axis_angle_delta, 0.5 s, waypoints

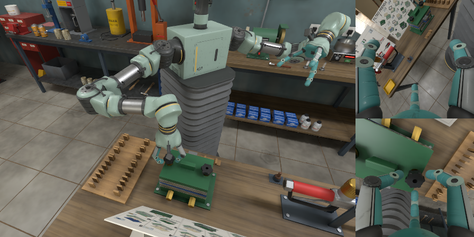R 392 -372 166, 0 0 -100, -82 -57 0, 52, tips 0 -34 146, 30 17 146, -30 17 147. L 435 218 403, 14 -78 -61, -98 -18 0, 142, tips 0 82 147, 71 -41 147, -71 -41 147. Base. Camera 791 -562 747, -65 37 -66, 50 87 0

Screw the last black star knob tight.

right position: 0.0 0.0 -1.0; rotation: -0.01 -0.43 0.90 0.2; gripper: 2.9; thumb: 0.0 1.2 0.0; index: -1.0 -0.6 0.0; middle: 1.0 -0.6 0.0
left position: 0.0 0.0 0.0
base: 0.1 0.0 0.0
